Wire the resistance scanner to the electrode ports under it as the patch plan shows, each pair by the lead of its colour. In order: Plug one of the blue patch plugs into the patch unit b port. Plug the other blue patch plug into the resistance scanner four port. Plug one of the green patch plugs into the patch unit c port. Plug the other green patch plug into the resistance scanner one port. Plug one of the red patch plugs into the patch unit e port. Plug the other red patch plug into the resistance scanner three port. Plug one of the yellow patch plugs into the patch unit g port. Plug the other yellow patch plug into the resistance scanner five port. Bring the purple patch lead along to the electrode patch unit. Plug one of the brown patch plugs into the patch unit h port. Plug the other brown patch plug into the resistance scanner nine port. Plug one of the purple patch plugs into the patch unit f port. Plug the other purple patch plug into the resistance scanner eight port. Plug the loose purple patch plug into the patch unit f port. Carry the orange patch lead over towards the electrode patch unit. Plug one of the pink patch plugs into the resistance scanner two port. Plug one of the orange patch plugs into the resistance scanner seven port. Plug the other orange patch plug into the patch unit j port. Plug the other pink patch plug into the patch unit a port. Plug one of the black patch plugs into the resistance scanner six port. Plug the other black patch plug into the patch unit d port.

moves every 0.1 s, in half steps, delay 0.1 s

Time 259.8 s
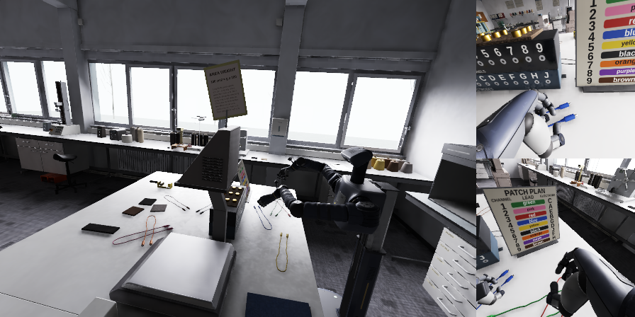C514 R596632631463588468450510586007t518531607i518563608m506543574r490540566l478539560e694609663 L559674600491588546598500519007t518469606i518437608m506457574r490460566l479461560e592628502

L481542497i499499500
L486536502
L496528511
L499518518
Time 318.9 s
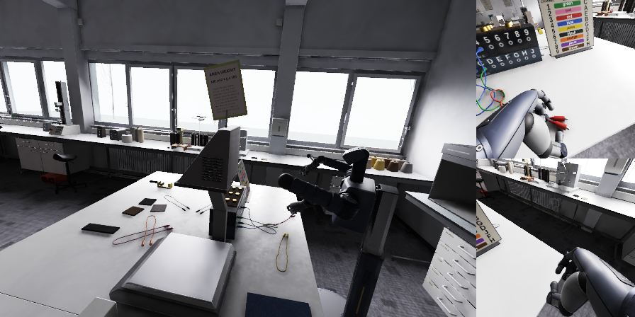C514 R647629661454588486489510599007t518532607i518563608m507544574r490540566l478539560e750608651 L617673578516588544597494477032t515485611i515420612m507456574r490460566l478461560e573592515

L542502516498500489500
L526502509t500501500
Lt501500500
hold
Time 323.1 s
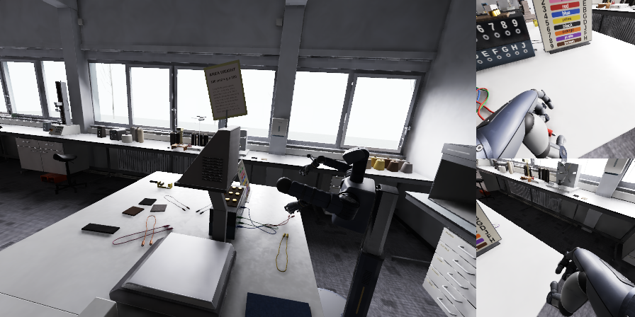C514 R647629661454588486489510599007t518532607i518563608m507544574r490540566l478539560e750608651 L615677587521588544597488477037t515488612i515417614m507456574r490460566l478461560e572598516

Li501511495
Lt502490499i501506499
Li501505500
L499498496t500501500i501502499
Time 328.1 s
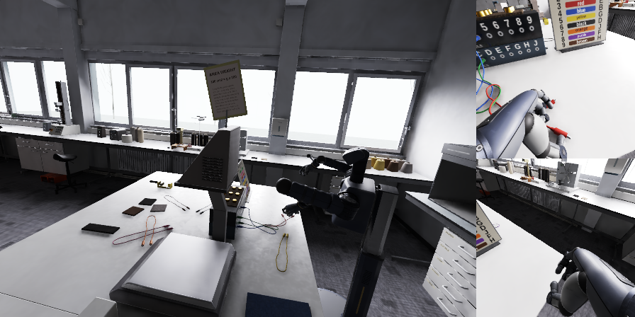C514 R647629661454588486489510599007t518532607i518563608m507544574r490540566l478539560e749608651 L609677580518588545598488484037t515488613i515417613m506456574r490460566l479461560e570597510

hold
hold
hold
hold
Lt501497495i501504494
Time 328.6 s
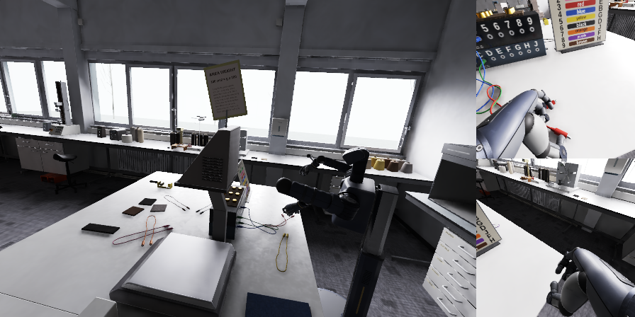C514 R647629661454588486489510599007t518532607i518563608m507544574r490540566l478539560e749608651 L609677579518588545598488484036t515488613i515418614m506456574r490460566l479461560e570597510

Lt502489494i502512494
Lt502489495
Lt502489498i501509499
Lt501492499i500505500
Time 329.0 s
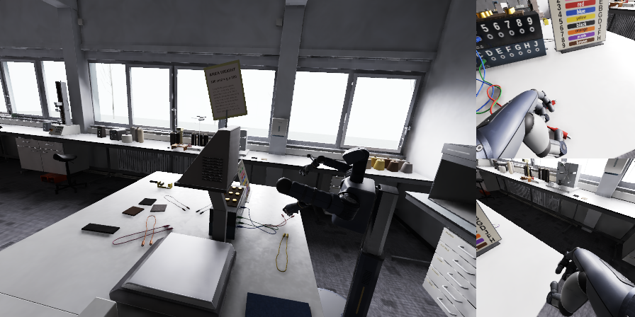C514 R647629661454588486489510599007t518532607i518563608m507544574r490540566l478539560e749608651 L609677579518588545598488484021t517478607i517429608m506456574r490460566l479461560e570597510

L495496496501500502500t500497500i500501500
L468482471502500513500t500501499i501505498m500500499r500500499l500500499
L444468448503500522500t500503500i501503500m500501500r500499500
L457474461502500518500t500498500i500502500m500501500r500499500
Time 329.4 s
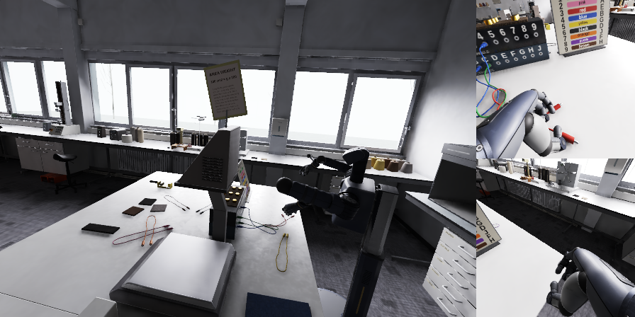C514 R647629661454588486489510599007t518532607i518563608m507544574r490540566l478539560e749608651 L604674576512588545599495484014t517474606i518434607m506456574r490460566l478461559e569595507

Lt500493498i500506498m500500499r500500499
L500500500t500498500i499500500m500499500r500501500l501500501
Lt500497499i500504499m500499499r500500499l501500500
Lt500502501i499497501m500500501r500500501
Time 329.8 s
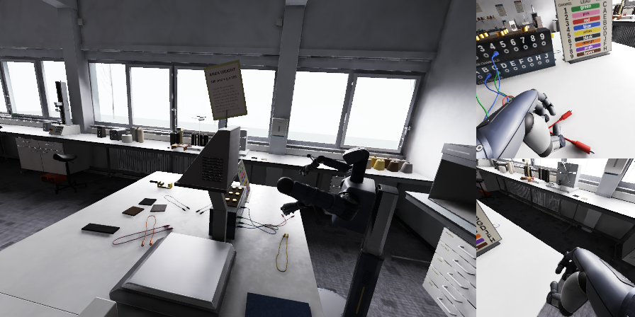C514 R647629661454588486489510599007t518532607i518563608m507544574r490540566l478539560e749608651 L600672572507588546599500484009t517471606i518437607m506457573r490460566l479461559e569592501

hold
L495508503500492500500
L487522516500480500500
L483532528500470500500
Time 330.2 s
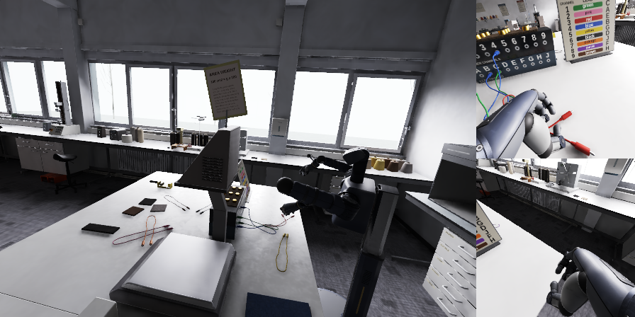C514 R647629660454588486489510599007t518532607i518563608m507544574r490540566l478539560e749608651 L599673573505588546599500489011t517472606i517435607m506457574r490460566l479461559e569593502

L481534532500466500500
L483534526500474500500
L491534516e509524532
L497530507
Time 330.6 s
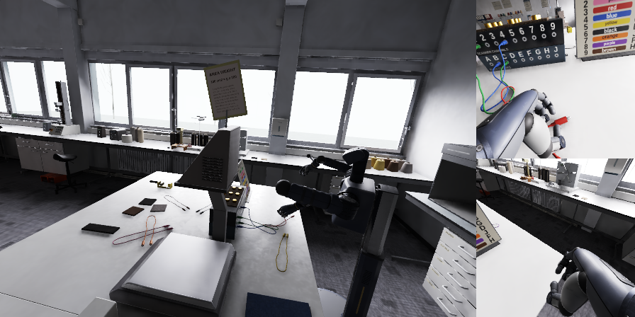C514 R647629661454588486489510599007t518532607i518563608m507544574r490540566l478539560e749608651 L596681579496589546600500509011t517472606i517434607m506457574r490460566l479461559e570601512

L499524503
L501516502
L501510502
L500504500500498500500
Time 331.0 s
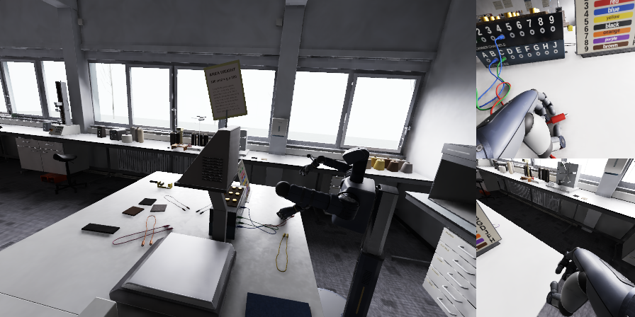C514 R647629661454588486489510599007t518532607i518563608m507544574r490540566l478539560e749608651 L595685580496588547600500509011t517472606i517434607m506457574r490460566l479461559e571604515

hold
L499502498500500500500
hold
hold
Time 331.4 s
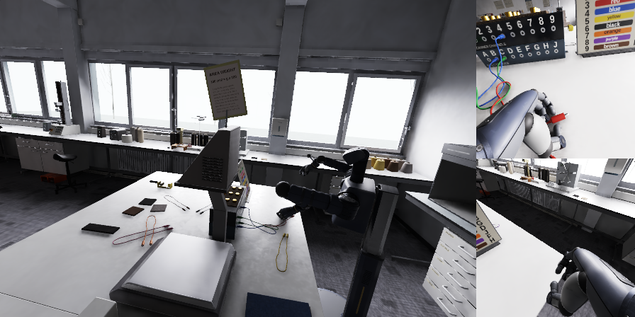C514 R647629661454588486489510599007t518532607i518563608m507544574r490540566l478539560e750608651 L595686580496588547600500509011t518472606i517434607m506457574r490460566l479461559e571605515

hold
Lt500495500i501504500
L500500500
Li501505500
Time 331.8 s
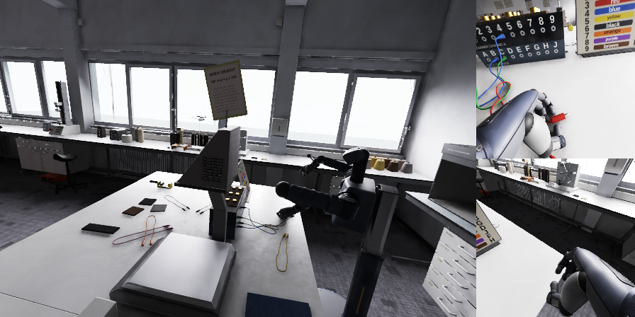C514 R647629661454588486489510599007t518532607i518563608m507544574r490540566l478539560e750608651 L595686580496588547600500509008t518470606i518436607m506457574r490460566l479461559e571604515

Li500505500
Li500504500
Lt499498500i500505500
Lt500502500i500501500
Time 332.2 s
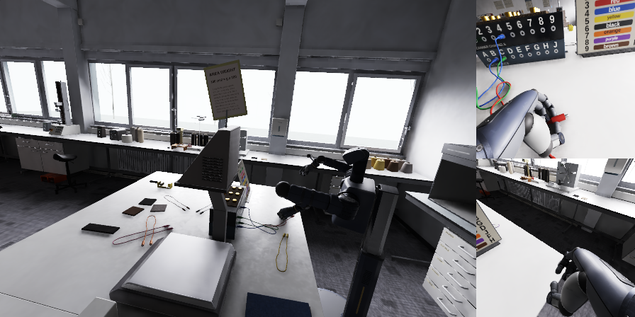C514 R647629661454588486489510599007t518532607i518563608m507544574r490540566l478539560e750608651 L595686580496588547600500509003t518467606i518441608m506457574r490460566l479461559e571604515

Lt500498498i500503498m500500499r500500499
L500490500t500494497i501506496m500500497r500500497l500500498
L500478500t501492496i502508495
L502462499t501494498i501506498m500500497r500500497l501500497
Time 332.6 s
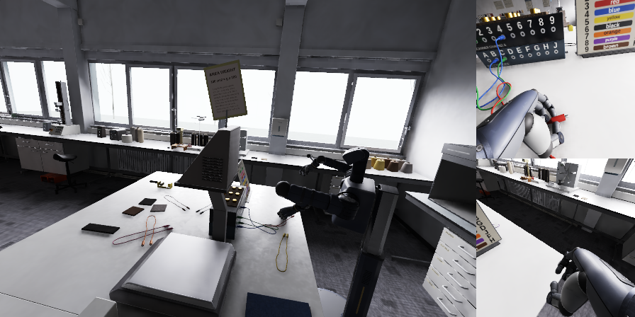C514 R647629661454588486489510599007t518532607i518563608m507544574r490540566l478539560e749608651 L595684580496588546600500509001t517466605i519443607m506457572r490460564l479461558e571604515

L502454499t500497499i500503499m500500497r500500497
L499468498i500503499m500500497r500500497l501499497
Lt500497499m500500497r500500497
L500498500m500500497r500500497l500500498
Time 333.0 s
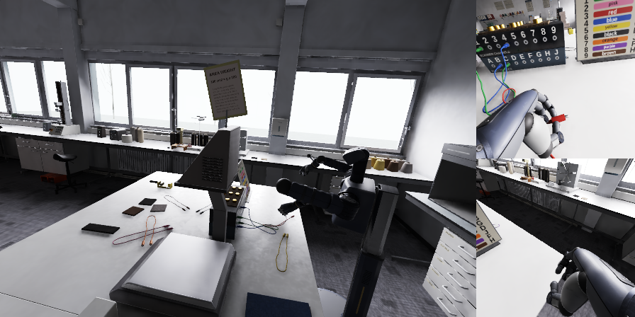C514 R647629661454588486489510599007t518532607i518563608m507544574r490540566l478539560e749608651 L596677580496588547600500509001t518466606i518443607m506457568r490460561l479460555e571599513

Lm500500497r500499497l500500498
L499496498500498500500
L494478494502488499500m500499498l500499499
L485456488501476497500
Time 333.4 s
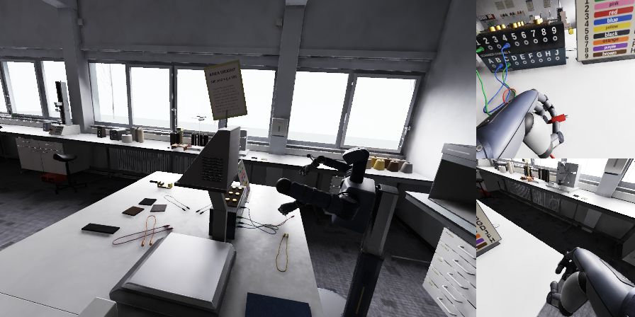C514 R647629661454588486489510599007t518532607i518563608m507544574r490540566l478539560e749608651 L595676579495588546599500511001t518466606i518443607m506457565r490459558l479460553e571598513

L472432480501462497500r499499499l500499499
L457420471501450497500i501504498m500499499l500499499
L436438458501446497500t501496498i501505498r500499499
L420468448502446496500t501495497i501506497r500499499
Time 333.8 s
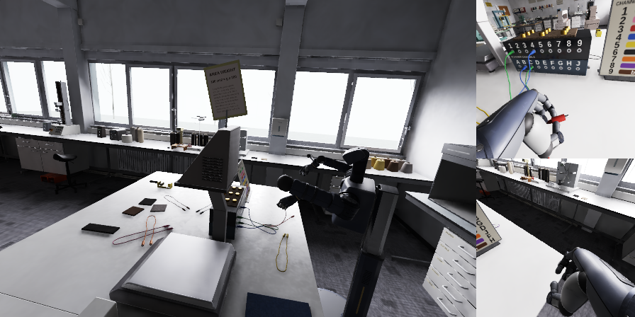C514 R647629661454588486489510599007t518532607i518563608m507544574r490540566l478539560e749608651 L587661574483588544591497540002t518466606i519443607m506455564r490458557l478459552e571592509

L408490441503448498500t501494497i501507497e489496445
L406498438502450499500t500497498i501504498m500500499r500499499e494486448
L407500440501450497500t500497499e498482453
L412504443501448497500e496494462
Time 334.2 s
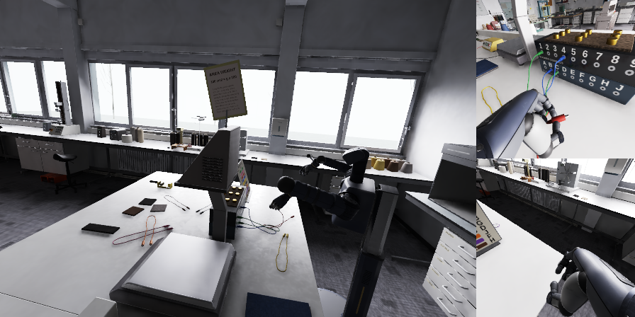C514 R647629661454588486489510599007t518532607i518563608m507544574r490540566l478539560e749608651 L567659561469588536569495572002t518466606i519443608m506455563r490457556l478459551e569590497

L422524451501446497500
L436548461502444496500m500500501
L445562474502446496500
L451566487499452496500
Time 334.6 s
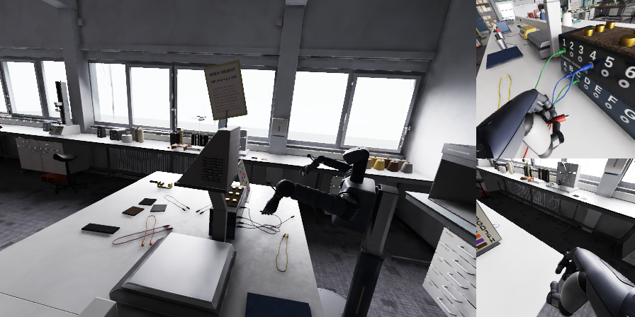C514 R647629661454588486489510599007t518532607i518563608m507544574r490540566l478539560e750608651 L550666551460589522534492594002t518466606i519443608m506455563r490457556l478459551e567593492

L452550496501468497500t500496498i500505498
L449526503500484500500t501494497i501506497
L450510507500494500500m500500499
L451506509t501493496i502507495
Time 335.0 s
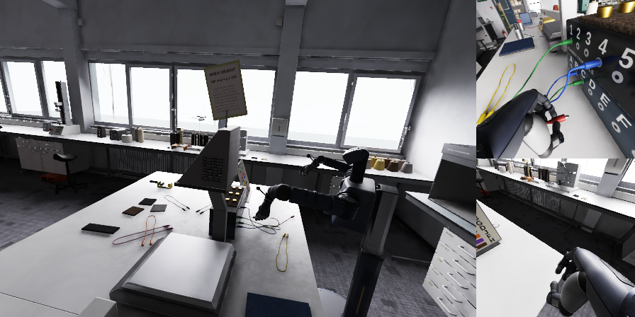C514 R647629661454588486489510599007t518532607i518563608m507544574r490540566l478539560e750608651 L539675550458590513513492599002t518466606i519443608m506455563r490457556l478459551e566601497

L451504509t500494497i501507496
L452504511t500497498i500504498
L461502509t500497499i500503499
L473502506t500496498i501505498
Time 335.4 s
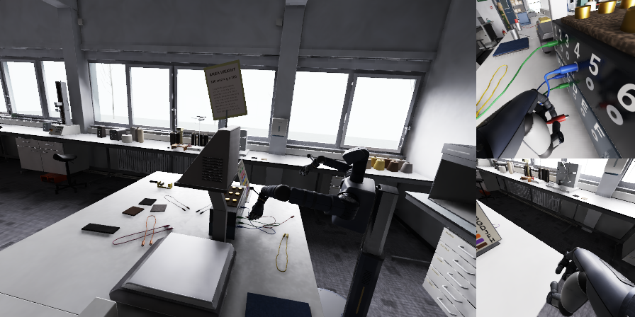C514 R647629661454588486489510599007t518532607i518563608m507544574r490540566l478539560e750608651 L529677552458590513513491599002t518466606i519443608m506455563r490457556l478459551e566603499

L487500502t500496499i501505498
Lm500500501
hold
hold
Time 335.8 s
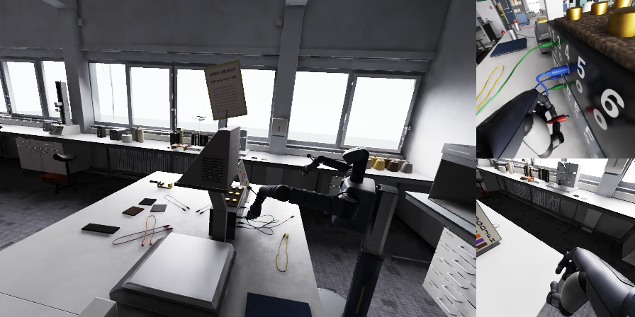C514 R647629661454588486489510599007t518532607i518563608m507544574r490540566l478539560e750608651 L526677553458590514513491599002t518466606i519443608m506455563r490457556l478459551e566604501

hold
L494500502500498500500
L488498503
L488498503
L488500503
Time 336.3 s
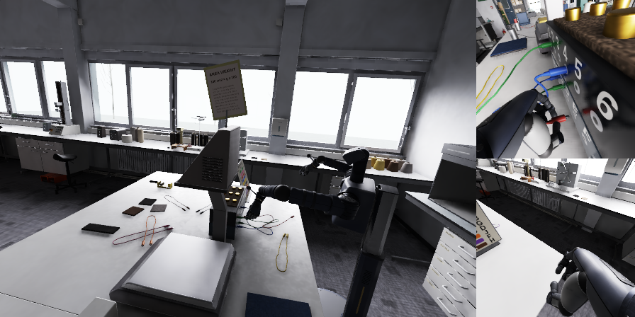C514 R647629661454588486489510599007t518532607i518563608m507544574r490540566l478539560e750608651 L525676553458590513512491599002t517466606i519443608m506455563r490457556l478459551e567604501

L489500502
L491500501
hold
hold
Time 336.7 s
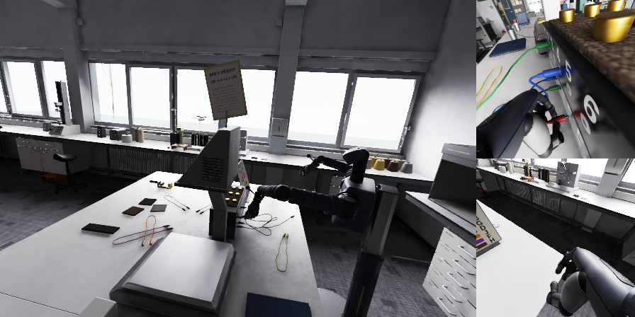C514 R647629661454588486489510599007t518532607i518563608m507544574r490540566l478539560e750608651 L522676554458590513512491599002t517466606i519443608m506455563r490457556l478459551e567604502

hold
hold
hold
L496500501t501493497i501507497r500500501l500500501
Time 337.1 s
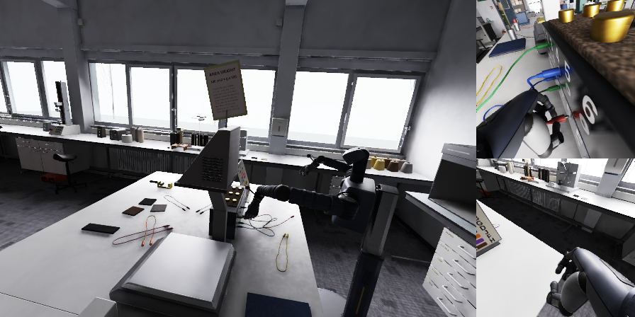C514 R647629661454588486489510599007t518532607i518563608m507544574r490540566l478539560e750608651 L522676554458590513513491599002t517466606i519443608m506455563r490457556l478459551e567604502

L493500500t501490495i501510495
L491500501t502488494i502511494r499500500
L488500503t502486493i502512492l500500499
L485502503t503484492i503514491
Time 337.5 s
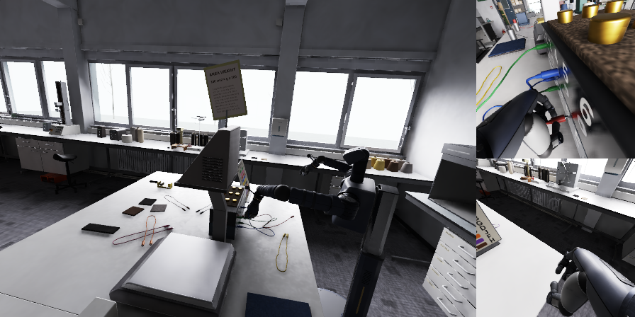C514 R647629661454588486489510599007t518532607i518563608m507544574r490540566l478539560e750608651 L522676554458590513513491599001t517466606i518444608m506455563r490457557l478459552e567605503

L483500504t503483491i502517489m500500499
L484500506t505482489i501519487
L482502505t506480488i503520486
L481502503t507480488
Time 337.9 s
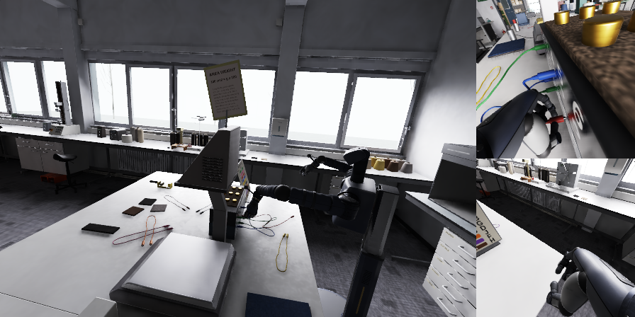C514 R648629660454588486489510599007t518532607i518563608m507544574r490540566l478539560e750608651 L520676554458590513512491599000t514464606i519443608m506455563r489457556l478459551e567605503

L479502502
L481502503
hold
L490500499
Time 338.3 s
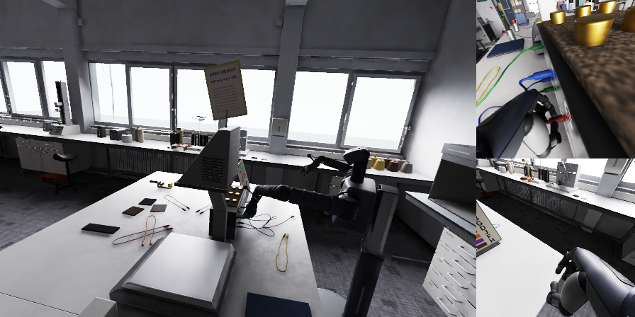C514 R648629661454588486489510599007t518532607i518563608m507544574r490540566l478539560e750608651 L519676555458590513513492599000t514464605i518443608m506455562r489457556l478459551e567605504

L494500499
L497500499
hold
hold
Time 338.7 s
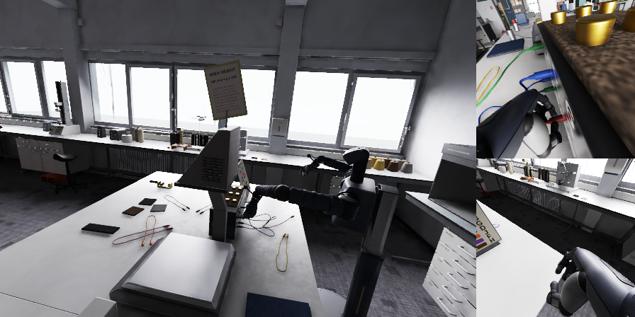C514 R647629661454588486489510599007t518532607i518563608m507544574r490540566l478539560e750608651 L519677555457590513513491599000t515464605i519443608m506455562r489457556l478459551e567605504

hold
L497500499t503489495i502511494
L500500500t500500499i500501500
Lt500502500i500499500
L500500500t500503500i500497500
L509498499t500504501i500496499
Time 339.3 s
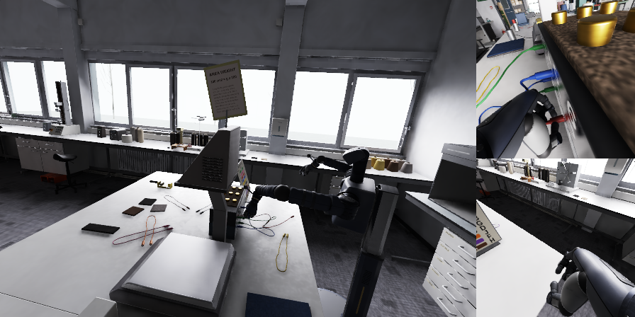C514 R647629661454588486489510599007t518532607i518563608m507544574r490540566l478539560e749608651 L519676555457590513512491599002t515466606i518442608m506455562r489457556l478459551e567605504

L524492496i500497500
L555482489t501501500i500497500m500501502r500501502l500500501
L583474483t502499500m500501507l500501503
L598464481i499499500m500502507r500502506e500464471
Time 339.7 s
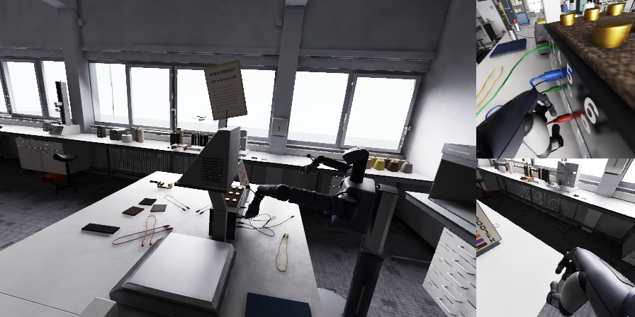C514 R647629661454588486489510599007t518532607i518563608m507544574r490540566l478539560e749608651 L525675554458590513513491599008t515469606i518438608m506455563r489458557l478459551e567603501

L599452480m500501507r500501504l501502505e503458476
L584432482t501500500m500500505l501500503e511438483
L566412487m500500502r500500502l500499503e521412488
L554398491m500500502l501500502e528406491
